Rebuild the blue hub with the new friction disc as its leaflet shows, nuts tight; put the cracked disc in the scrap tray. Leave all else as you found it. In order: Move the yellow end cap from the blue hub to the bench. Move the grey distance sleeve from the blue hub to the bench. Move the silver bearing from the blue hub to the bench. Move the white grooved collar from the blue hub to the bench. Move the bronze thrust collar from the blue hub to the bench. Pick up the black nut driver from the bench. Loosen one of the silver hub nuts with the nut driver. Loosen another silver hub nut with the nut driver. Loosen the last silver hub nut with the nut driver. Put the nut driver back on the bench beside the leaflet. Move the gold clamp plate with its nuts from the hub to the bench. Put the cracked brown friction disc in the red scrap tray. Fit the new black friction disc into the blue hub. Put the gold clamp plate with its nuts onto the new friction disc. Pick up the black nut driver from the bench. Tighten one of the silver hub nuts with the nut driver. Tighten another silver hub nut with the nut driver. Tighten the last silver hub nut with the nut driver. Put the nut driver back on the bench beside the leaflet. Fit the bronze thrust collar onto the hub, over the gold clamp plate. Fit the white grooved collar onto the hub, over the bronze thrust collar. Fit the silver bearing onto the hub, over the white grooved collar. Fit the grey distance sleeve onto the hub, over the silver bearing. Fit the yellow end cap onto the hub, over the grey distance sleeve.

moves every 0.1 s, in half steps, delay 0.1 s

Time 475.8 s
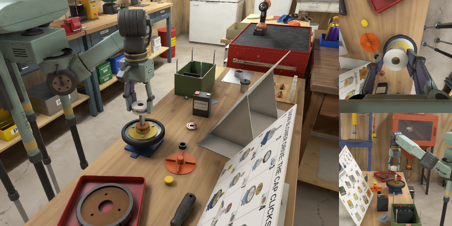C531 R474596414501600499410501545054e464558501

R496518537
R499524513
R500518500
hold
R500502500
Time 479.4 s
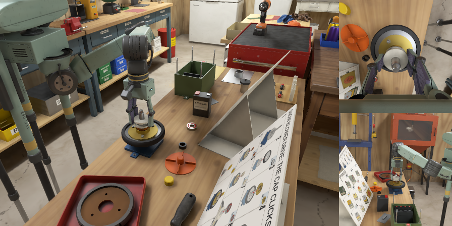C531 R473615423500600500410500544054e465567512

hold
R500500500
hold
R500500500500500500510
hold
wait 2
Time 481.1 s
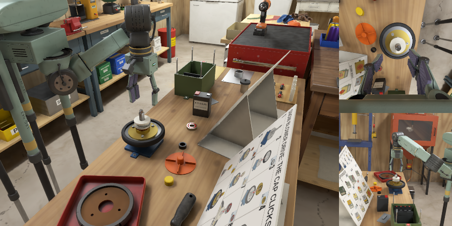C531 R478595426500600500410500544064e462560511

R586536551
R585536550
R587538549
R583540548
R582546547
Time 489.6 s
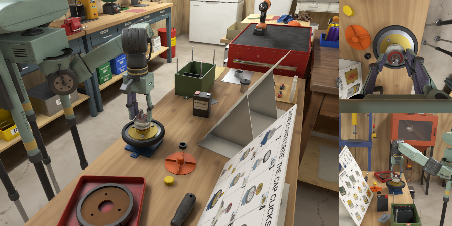C531 R473609423500600500410500544050e464565511

R500434500
R521448498
R558482493
R586514491
R593534492
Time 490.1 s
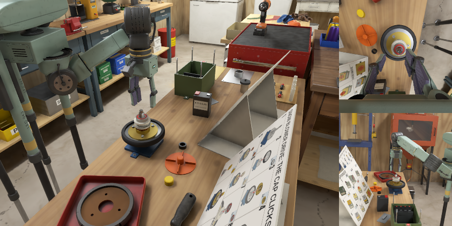C531 R478596422500600500410500544050e463560507

R590546493
R592554491
R580568492
R562584494
R537592498
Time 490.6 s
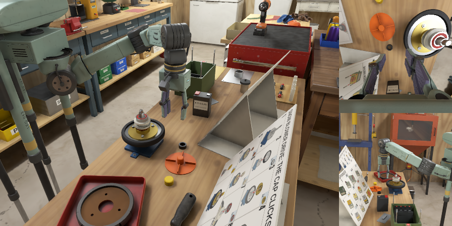C531 R502609420499600500410499544050e469569501

R515594498
R504586498
R500566500
R500542500
hold
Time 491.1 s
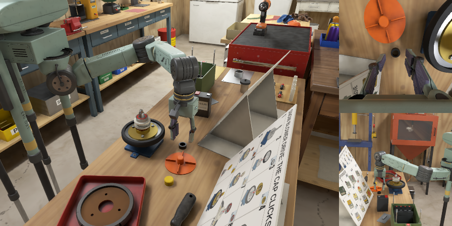C531 R507631419500600500410500544050e472580502

hold
hold
hold
R500512500
R500522500
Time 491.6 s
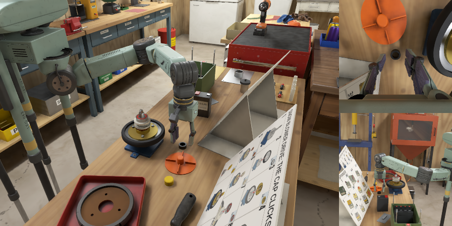C531 R507633419500600500410500544050e472581502

R500524500
R500518500
R499510501
hold
R500500500
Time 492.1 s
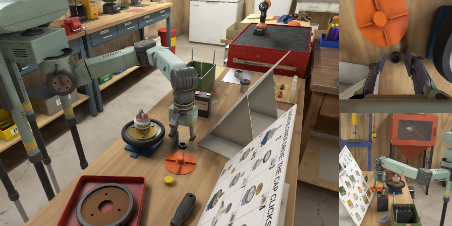C531 R507638419500600500410500544050e473583503

hold
R500500500500500500460
R500500500500500500460
R500500500500500500460
R500500500500500500460
R500500500500500500463
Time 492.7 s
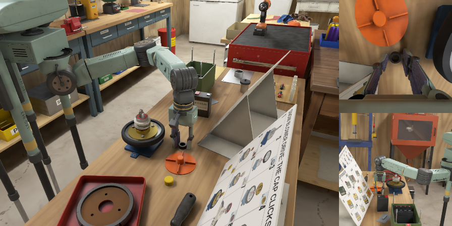C531 R507638419500600500410500544033e473583503

hold
hold
hold
R500496500
R500482500
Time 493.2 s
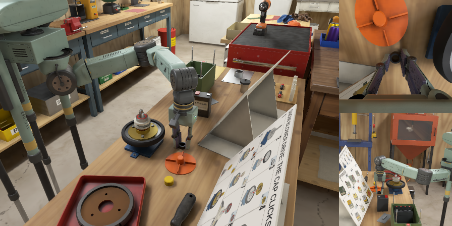C531 R507638419500600500410500544026e473583503

R500462500
R500440500
R500424500
R497408500
R489404501
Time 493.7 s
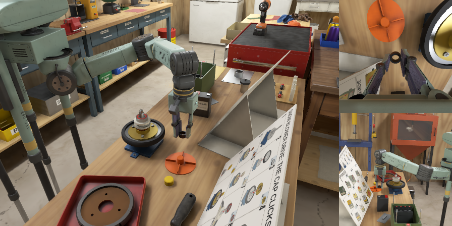C531 R507624419500600500410500544026e472577502

R468408503
R445420504
R427434507
R414446509
R407456510
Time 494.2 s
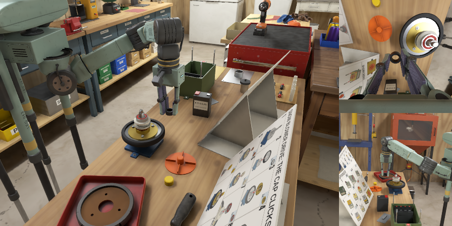C531 R494602421501600500410501544026e467565503

R408464509
R421480507
R437498505
R465516503
R489526501
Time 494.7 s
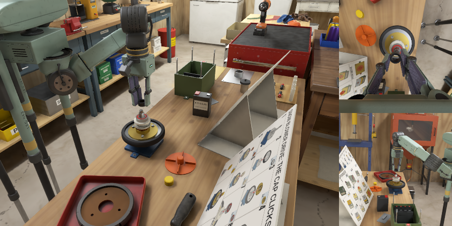C531 R473596423501600500410501544026e462559509

R500520500
hold
hold
hold
R500502500
R500506500
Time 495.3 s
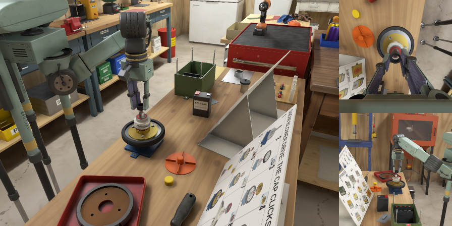C531 R473599423500600500410500544026e463561510

R499510501
R499510501
R500510500
R501510499
R500510500
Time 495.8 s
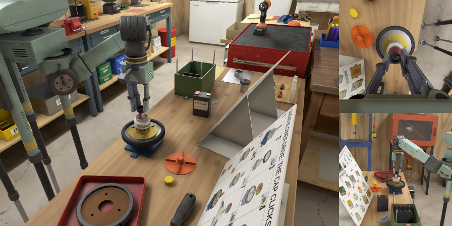C531 R473602423500600500410500544026e463562510

R500508500
R500510500
R500510500
R501510501
R501510501
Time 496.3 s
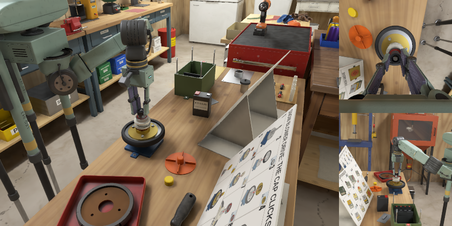C531 R473604423500600500410500544026e463563510

R500510500
R500510500
R500508500
hold
hold
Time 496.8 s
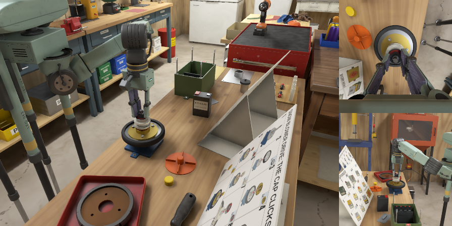C531 R473607423500600500410500544026e464564511

hold
R500500500500500500513
hold
hold
hold
hold
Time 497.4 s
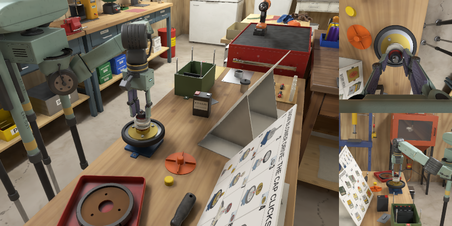C531 R473607423500600500410500544039e464564511

hold
R500486500
R500460500
R504446490
R513446474
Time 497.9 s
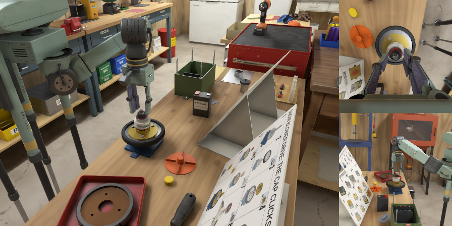C531 R473601423500600500410500544039e463563510

R526470448
R539504422
R546530407
R548542406
R546544404
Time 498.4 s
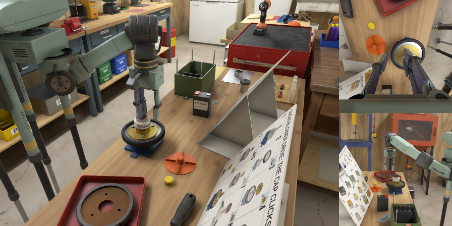C531 R482599405499600501410499544039e467560493

R548544403
R545552409
R543568417
R531582439
R518594465
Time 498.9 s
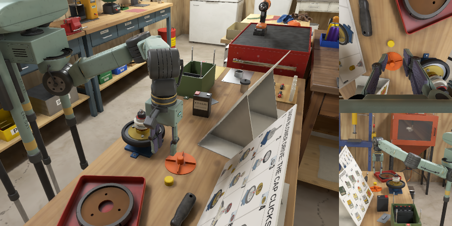C531 R494614381499600501410499544039e472567469

R508592485
R501574496
R500548500
R500520500
hold
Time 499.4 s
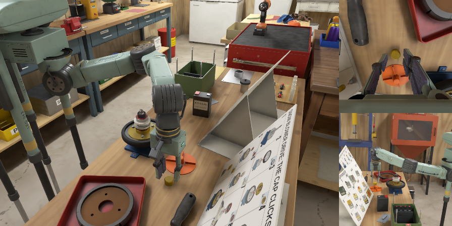C531 R495633378500600500410500544039e475577466

hold
R500512500
R500526500
R499528501
R499520501
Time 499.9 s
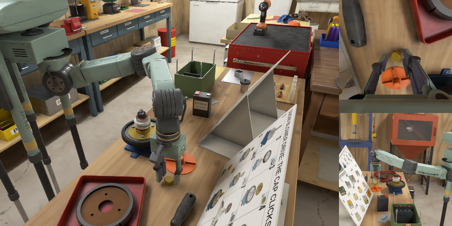C531 R495636378500600500410500544039e475578466

R500510500
hold
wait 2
R500500500500500500461
hold
hold
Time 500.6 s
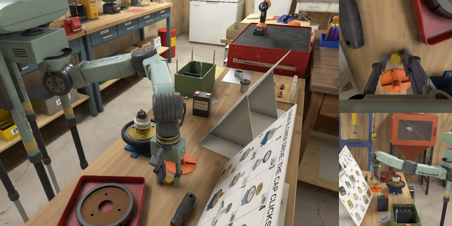C531 R495638378500600500410500544039e476580466

hold
hold
hold
hold
hold
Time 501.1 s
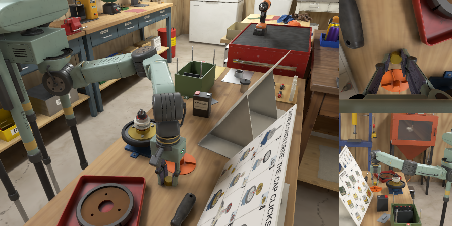C531 R495638378500600500410500544026e476580466

R500490500
R500472500
R500450500
R500432500
R496418507
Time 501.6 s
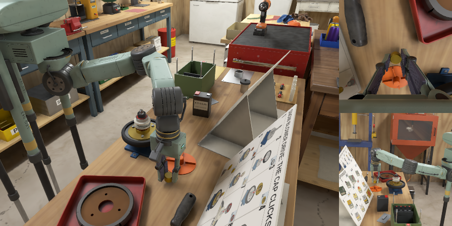C531 R495632378500600500410500544026e475577466

R491408519
R482414538
R472428558
R463442574
R459454581
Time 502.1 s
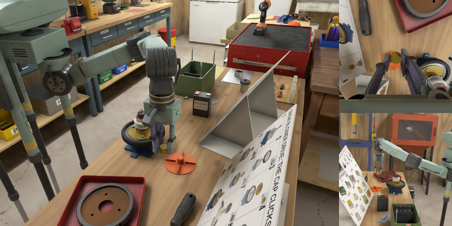C531 R491610386501600500410501544026e472566473

R459460584501500501500
R458460586
R458460586
R459462584
R461476578
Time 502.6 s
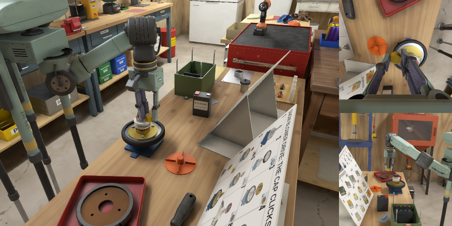C531 R480598408501600499410501544026e467559495

R467494567
R477512546
R490524520
R499522504
hold
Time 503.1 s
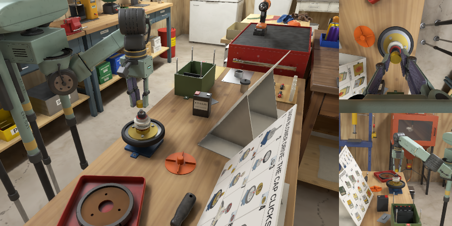C531 R473597423500600500410500544026e462560510

R500502500
hold
hold
R500502500
R500506500
R501508499
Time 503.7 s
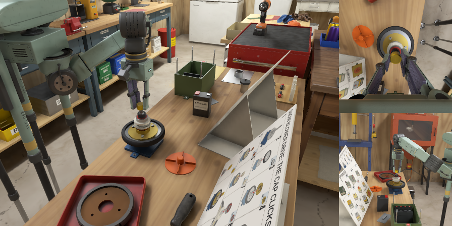C531 R473599423500600500410500544026e462560510

R501510499
R500510500
R499510501
R500508500
R500508500
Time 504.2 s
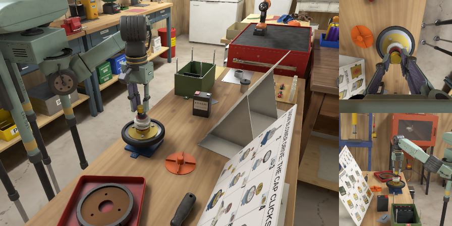C531 R473602423500600500410500544026e463562510

R500508500
R501508501
R501510501
R500514500
R500516500
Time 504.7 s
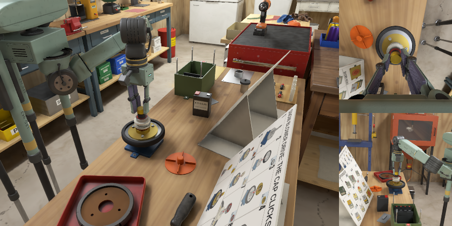C531 R473603423500600500410500544026e463562510

hold
hold
R501506501
R501500501
R500496500
R500494500
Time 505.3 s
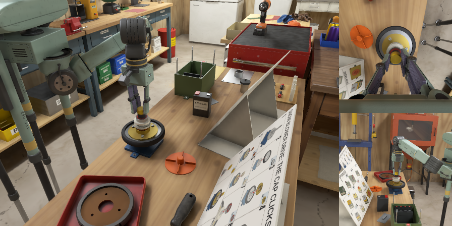C531 R473603423500600500410501544026e463562510

hold
hold
R500500500500500500500
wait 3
R500500500500500500539
hold
hold
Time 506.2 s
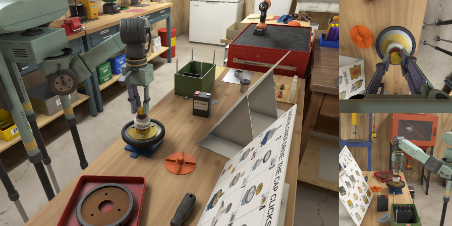C531 R473603423501600500410501544026e463562510

hold
hold
hold
hold
hold
